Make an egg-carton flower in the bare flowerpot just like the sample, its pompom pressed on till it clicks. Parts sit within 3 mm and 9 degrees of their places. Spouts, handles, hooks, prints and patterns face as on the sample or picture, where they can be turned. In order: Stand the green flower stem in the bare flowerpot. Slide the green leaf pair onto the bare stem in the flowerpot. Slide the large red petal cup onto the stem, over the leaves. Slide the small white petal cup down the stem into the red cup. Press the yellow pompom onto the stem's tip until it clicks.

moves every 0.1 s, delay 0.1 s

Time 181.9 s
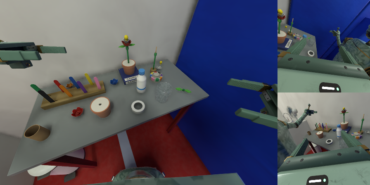C549 R562551289410508542543505590110e613591209 L435533317599507510512468406110e367561247

hold
B500498504
B501494513
B502488526
R501500500 B503481539
B504476550
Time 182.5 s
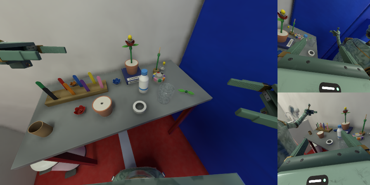C549 R563550289410508542543505590110e612591206 L435533317599507510512468406110e367561250

B505472559
B506469566
B507466572
B507465574
B507465573
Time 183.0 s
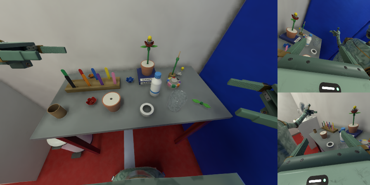C549 R563551289410508542543505590110e613591209 L434533317599507510512468406110e367561248

L500499499 B507467571
B506469567
B505472559
B505476550
B504481540
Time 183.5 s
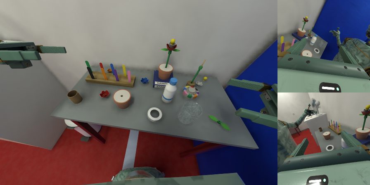C549 R562551289410508542543505590110e613591209 L434533317599507510512468406110e367561248

B502487528
B501493514
hold
hold
hold
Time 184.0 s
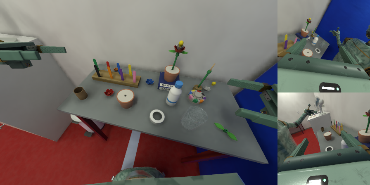C550 R563551289410508542543505590110e613591209 L435533317599507510512468406110e367561247

hold
hold
R500498499 L500497499
R500492499e500495501 L500491499e502495500
R500484499e500487501 L500484498e503488500
R500478498501500500500e501481501 L500478497501500500500e504482500
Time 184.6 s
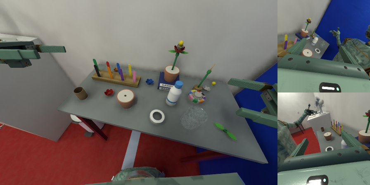C550 R563550290410508542543505590110e613590210 L435532318599507510512468406110e368560248

R500473498e503479503 L500474498e504479501
R501473500e504478504 L500473500e504478502
R501478500e503479501 L500478500e503479501
R500481500e502481499 L501481500e503481500
R500480500e502480500 L500480500e503481500
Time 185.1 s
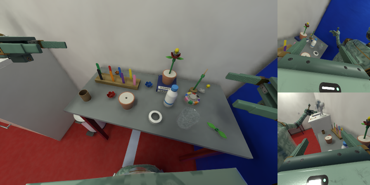C549 R562549294410507542543504590110e614590216 L434531322599507510512469406110e369561254

R500480500e502480500 L500481500e503481500
R500482500e501480499 L500483500e503481499
R500482500e501480499 L500483501e503481500
R500485500499500500500e500481498 L500485501e503482499
R500491501e499485497 L500491501499500500500e502487499
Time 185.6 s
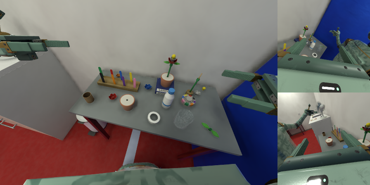C549 R562549299410507542543504590110e615590220 L434532327599507510512469406110e371561258

hold
hold
hold
hold
hold
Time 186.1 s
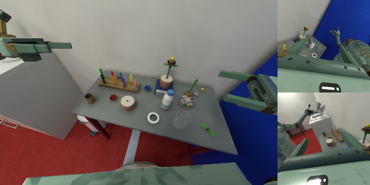C550 R562551300410508542543505590110e615592220 L434534328599507510512468406110e371563258

R503507505500503499460
R507516512499506497460
R512524520497509495460
R516531526496512493500
R519535530496514492500
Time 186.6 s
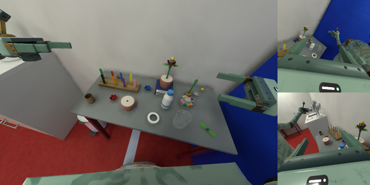C549 R566560306415514551552505585102e615591218 L434533328599507510512468406110e371563258

R521536533496515492460
R521536534495515493467
R522536533494515493500
R523535533494515493500
R523534534494515493500
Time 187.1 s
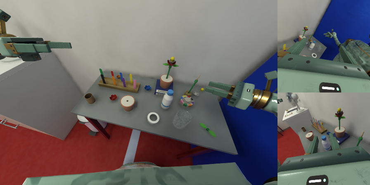C549 R578582326436532570575503566037e616590220 L434533328599507510512468406110e371563258

R522534534493516494500
R523535534493516495500e500503519
R523534534493515495500e498505522
R523533533492515495500e497505525
R522531531492515495500
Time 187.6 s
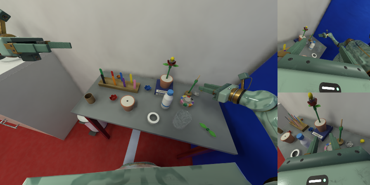C549 R591601345462547579590501543037e617591231 L434533328599507510512468406110e371563258

R521529529493514496500
R516522523495511498500
R511514515496508499500
R505506507498504499500
hold
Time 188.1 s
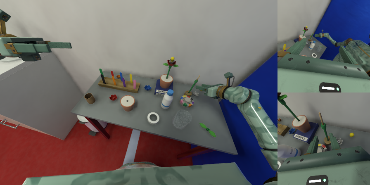C550 R598612355477556580596500527037e614593240 L434533328599507510512468406110e371563258

hold
hold
hold
R499505505
R497511512
R495515520
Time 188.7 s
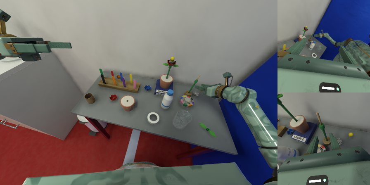C549 R598614357478556580596500527037e613594243 L434533328599507510512468406110e371563258

R494515524
R494510522
R495504516
R497501508
hold
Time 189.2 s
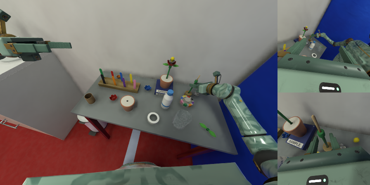C550 R595620367478556580596500527037e608596252 L434533328599507510512468406110e371563258

hold
hold
hold
R500500500500500500471
hold
hold
